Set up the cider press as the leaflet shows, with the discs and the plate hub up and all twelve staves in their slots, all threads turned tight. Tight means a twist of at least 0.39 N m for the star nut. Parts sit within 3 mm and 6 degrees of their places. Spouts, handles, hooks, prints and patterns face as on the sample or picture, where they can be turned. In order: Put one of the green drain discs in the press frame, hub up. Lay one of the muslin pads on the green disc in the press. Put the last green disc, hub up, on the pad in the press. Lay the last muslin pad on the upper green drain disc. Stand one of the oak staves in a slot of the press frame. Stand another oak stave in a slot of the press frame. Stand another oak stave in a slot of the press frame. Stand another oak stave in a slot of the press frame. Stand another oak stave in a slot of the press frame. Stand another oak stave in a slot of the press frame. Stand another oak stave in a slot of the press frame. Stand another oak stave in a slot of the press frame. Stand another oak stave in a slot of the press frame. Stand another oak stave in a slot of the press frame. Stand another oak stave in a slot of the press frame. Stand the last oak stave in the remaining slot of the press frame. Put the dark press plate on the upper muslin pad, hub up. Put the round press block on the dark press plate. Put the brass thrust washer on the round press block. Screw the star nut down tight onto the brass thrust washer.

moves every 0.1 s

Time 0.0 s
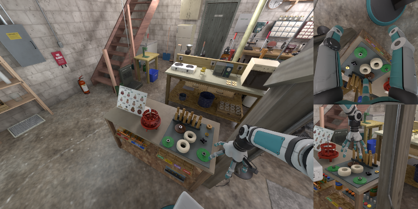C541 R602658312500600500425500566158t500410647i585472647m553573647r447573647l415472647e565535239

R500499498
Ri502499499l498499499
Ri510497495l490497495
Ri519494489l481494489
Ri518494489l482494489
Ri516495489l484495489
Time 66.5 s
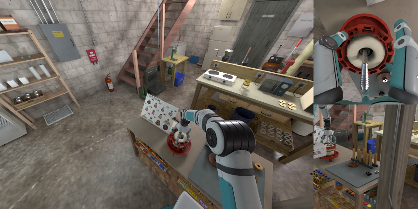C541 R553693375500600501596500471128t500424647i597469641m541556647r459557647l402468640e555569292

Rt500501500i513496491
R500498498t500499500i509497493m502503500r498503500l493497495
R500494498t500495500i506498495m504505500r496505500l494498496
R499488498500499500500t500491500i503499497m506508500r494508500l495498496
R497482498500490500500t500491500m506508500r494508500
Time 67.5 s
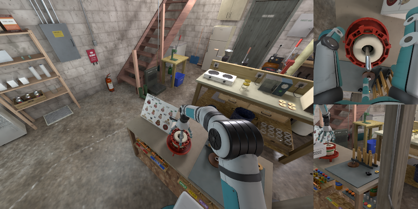C541 R550681374500600500599500516157t500414647i612464629m551570647r449570647l387463629e553564288

R493489498500471501500
R493490497500472500500
R492491497500472500500
R493491498500471500500
R493491498500471500500
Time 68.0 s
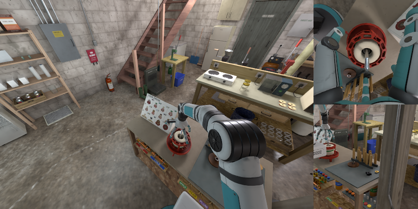C541 R546677374500600500576500565157t500414647i612464629m551570647r449570647l387463629e552562286

R493491497500472500500
R493491497500472500500
R493492498501471500500
R493492498501471500500
R493492497500472500500
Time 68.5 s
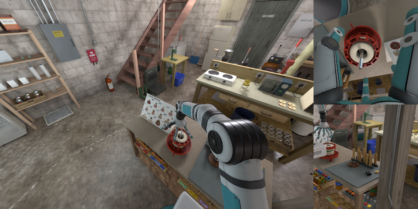C541 R542673373500600500531500595157t500414647i612464629m551570647r449570647l387463629e550560284

R493492497500472500500
R493493498500472500500
R493493497500472500500
R493493497500471500500
R493493497500471500500
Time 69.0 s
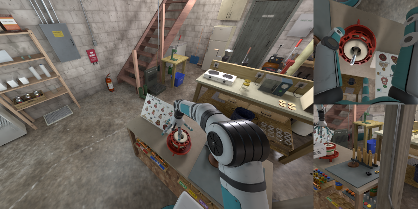C541 R538669373500600500478500597157t500414647i612464629m551570647r449570647l387463629e549558283

R493493498500472500500
R493493498500472500500
R493494497500472500500
R493495497500471500500
R493495497500471500500
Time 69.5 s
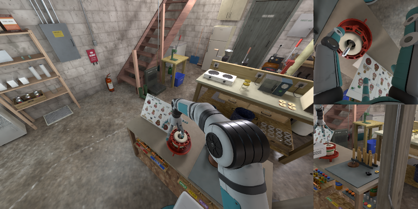C541 R534667372500600500431500572157t500414647i612464629m551570647r449570647l387463629e547557282

R493495498500472500500
R493496498500472500500
R493497497500471500500
R493498497500471500500
R492500497500472501500
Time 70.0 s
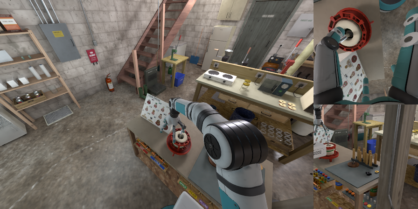C541 R531665372500600500405500531157t500414647i612464629m551570647r449570647l387463629e546557281

R492503498500472501500
R494510498501475500500
R495519498501479500500
R497530497500488500500
R499539498
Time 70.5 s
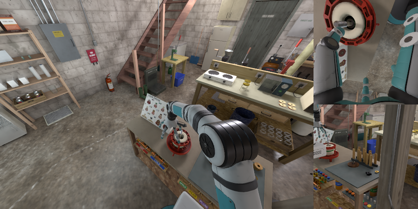C541 R527674371500600500401500485157t500414647i613464629m551570647r449570647l387463629e544560284

R500542498
R500538498
R500528498
R501518498
R501508498
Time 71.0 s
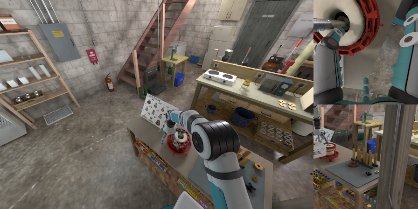C541 R527692371500600500401500485157t500414647i613464629m551570647r449570647l387463629e543568290

hold
R500499499
hold
hold
R501504499
R501509499
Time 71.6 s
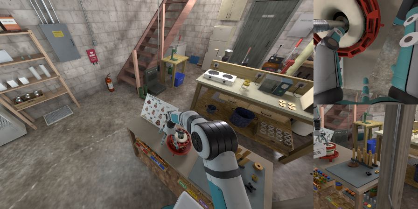C541 R527694371500600500401500485157t500414647i613464629m551570647r449570647l387463629e543569291

R501508499
R500504499
hold
R498499498
R498499498
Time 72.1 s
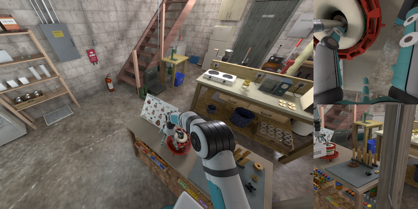C541 R527696371500600500401500485157t500413646i613464629m551570647r449570647l387463629e542571292

R498499498t500501500
Rt500502500
hold
R500497499
R501494499t500502501
